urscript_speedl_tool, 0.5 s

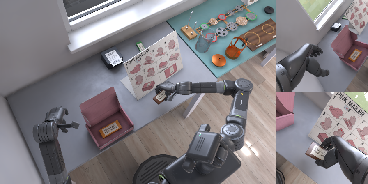R 209 1320 636, -9 99 -10, -70 1 71, 49, tips 15 13 124, 22 77 125, 4 77 125, -12 77 122, -27 72 109. L -281 1035 357, 7 100 1, 16 0 -99, 69, tips 15 -5 125, 21 -89 126, 4 -89 125, -13 -89 121, -27 -90 109. Base. Camera 1428, 4 89 45, 100 -5 0

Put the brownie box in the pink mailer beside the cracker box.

speedl(in_tool([0.131, -0.019, -0.011, -0.02, 0.01, 0.06]), a=5) # right
rq_move(165) # right
set_thumb([0.000, 0.000, 0.000]) # right
set_index([0.000, 0.000, 0.000]) # right
set_middle([0.000, 0.000, 0.000]) # right
set_ring([0.000, 0.000, 0.000]) # right
set_little([0.000, 0.000, 0.000]) # right
speedl(in_tool([0.001, 0.000, 0.000, 0.00, 0.00, 0.00]), a=5) # left
rq_move(70) # left
set_thumb([0.000, 0.000, 0.000]) # left
set_index([0.000, 0.000, 0.000]) # left
set_middle([0.000, 0.000, 0.000]) # left
set_ring([0.000, 0.000, 0.000]) # left
set_little([0.000, 0.000, 0.000]) # left
set_base([0.000, 0.000, 0.000])
